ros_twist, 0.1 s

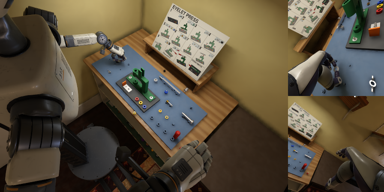R 419 -361 484, 32 12 -94, 88 32 35, 96, tips 15 -12 123, 21 106 124, 4 106 125, -13 107 122, -28 104 102. L 375 445 62, 0 1 -100, -95 31 0, 7, tips 18 -30 106, 18 -61 108, 7 -44 67, -9 -40 60, -21 -39 54. Base. Camera 266 -402 961, 19 48 -86, 96 -29 5

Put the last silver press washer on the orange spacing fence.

right_twist: {linear: {x: 0.000, y: 0.000, z: 0.000}, angular: {x: 0.00, y: 0.00, z: 0.00}}
right_gripper: {position: 0.096}
right_thumb: {thumb_x: 0.000, thumb_y: 0.000, thumb_z: 0.000}
right_index: {index_x: 0.000, index_y: 0.000, index_z: 0.000}
right_middle: {middle_x: 0.000, middle_y: 0.000, middle_z: 0.000}
right_ring: {ring_x: 0.000, ring_y: 0.000, ring_z: 0.000}
right_little: {little_x: 0.000, little_y: 0.000, little_z: 0.000}
left_twist: {linear: {x: -0.138, y: -0.215, z: -0.026}, angular: {x: -0.02, y: 0.02, z: 0.23}}
left_gripper: {position: 0.000}
left_thumb: {thumb_x: 0.000, thumb_y: 0.000, thumb_z: 0.000}
left_index: {index_x: 0.000, index_y: 0.000, index_z: 0.000}
left_middle: {middle_x: 0.000, middle_y: 0.000, middle_z: -0.009}
left_ring: {ring_x: 0.001, ring_y: -0.008, ring_z: -0.012}
left_little: {little_x: 0.000, little_y: 0.000, little_z: 0.000}
cmd_vel: {linear: {x: 0.000, y: 0.000}, angular: {z: 0.00}}
